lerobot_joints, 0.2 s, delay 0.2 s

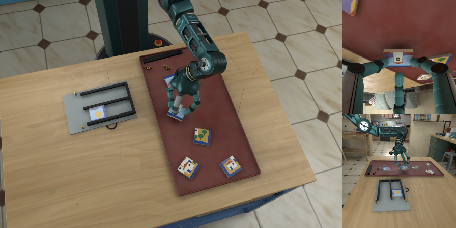R joints 9 38 52 -26 -113 -6, 560 -179 54, 23 -41 -88, 97 4 24, 37, tips 0 -34 152, 30 17 153, -10 6 145. Torso joints 690. Base. Camera 907 -517 1028, -32 29 -90, 58 81 5
{"j1.pos": 9.4, "j2.pos": 38.4, "j3.pos": 52.0, "j4.pos": -26.1, "j5.pos": -112.9, "j6.pos": -5.8, "grip.pos": 25, "thumb_x.pos": 0.0, "thumb_y.pos": -33.7, "thumb_z.pos": 152.3, "index_x.pos": 29.9, "index_y.pos": 17.3, "index_z.pos": 152.6, "middle_x.pos": -10.4, "middle_y.pos": 6.0, "middle_z.pos": 144.7, "t1.pos": 689.7, "forward.pos": 0.0, "left.pos": 0.0, "turn_left.pos": 0.0}

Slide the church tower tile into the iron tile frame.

{"j1.pos": 9.4, "j2.pos": 38.2, "j3.pos": 54.0, "j4.pos": -26.5, "j5.pos": -114.5, "j6.pos": -6.6, "grip.pos": 15, "thumb_x.pos": 0.0, "thumb_y.pos": -16.5, "thumb_z.pos": 146.1, "index_x.pos": 6.1, "index_y.pos": 3.4, "index_z.pos": 141.7, "middle_x.pos": -10.8, "middle_y.pos": 5.6, "middle_z.pos": 144.8, "t1.pos": 689.7, "forward.pos": 0.0, "left.pos": 0.0, "turn_left.pos": 0.0}
